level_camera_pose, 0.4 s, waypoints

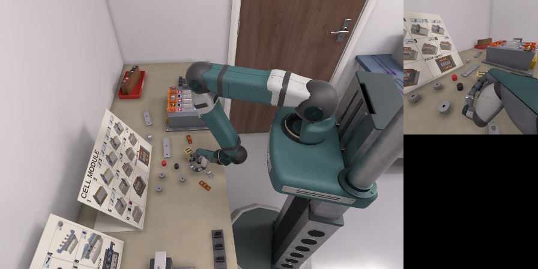R -53 910 630, -62 72 -30, -43 0 90, 0, tips 17 36 106, 18 57 108, 7 45 63. Base. Camera 936, -1 74 67, 100 1 0
R487728408438572470457500590000t500500500i500500500m500500500 B500500500

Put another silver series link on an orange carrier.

R484715414435572474463500593000t500505498i501495498
